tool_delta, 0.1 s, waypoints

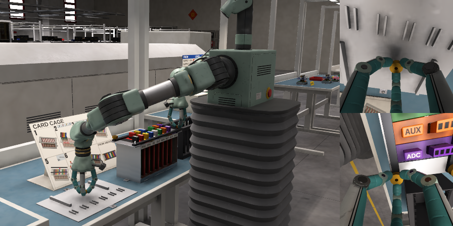R 51 421 1798, 0 100 0, -28 0 96, 19, tips 0 -17 146, 16 7 146, -15 10 146. L -329 595 1364, 0 100 0, 13 0 -99, 18, tips 0 16 146, 15 -8 146, -16 -10 147. Base. Camera 627, 0 20 98, 100 -2 0

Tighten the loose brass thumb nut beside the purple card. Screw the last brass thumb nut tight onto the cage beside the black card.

R500500499500500566486t500514493i481493490m517487490 L507493459500500502486t500485492i483510489m520512488 B500500500
